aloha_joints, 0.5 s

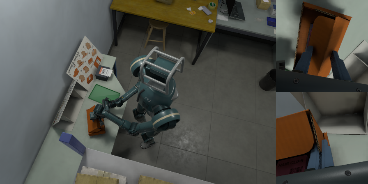R joints -15 4 -19 100 -72 -30 77, 463 -174 89, 95 -16 -25, -17 -99 -2, 2. L joints 34 -13 -39 79 5 -102 125, 479 -55 146, 22 -2 -98, 97 -12 22, 38. Torso joints 499. Base. Camera 408 484 1671, -20 -39 -90, -94 35 5
[0.589, -0.231, -0.686, 1.371, 0.080, -1.788, 2.185, 0.35, -0.270, 0.066, -0.339, 1.749, -1.256, -0.526, 1.343, 0.02, 0.499, 0.000, 0.000, 0.000]

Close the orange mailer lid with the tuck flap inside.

[0.588, -0.228, -0.690, 1.365, 0.077, -1.776, 2.185, 0.34, -0.267, 0.064, -0.340, 1.751, -1.242, -0.532, 1.328, 0.11, 0.498, 0.000, 0.000, 0.000]
